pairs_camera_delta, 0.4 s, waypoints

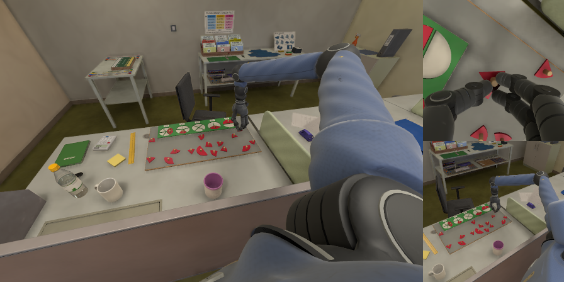R 189 -96 1070, 6 78 62, 66 43 -61, 1, tips 0 -13 176, 15 13 178, -15 8 177. Base. Head -34 42. Camera 726, 0 -74 -67

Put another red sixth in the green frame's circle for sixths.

position x=-165 y=-1 z=+2 rotation rx=-1.5 ry=+14.0 rz=+11.9 grip=-1 thumb thumb_x=+0 thumb_y=+3 thumb_z=-1 index index_x=+0 index_y=-5 index_z=-2 middle middle_x=+0 middle_y=+0 middle_z=+0 | base forward=+0 left=+0 turn_left=+0.0 | head pan=+0.1 tilt=-0.1
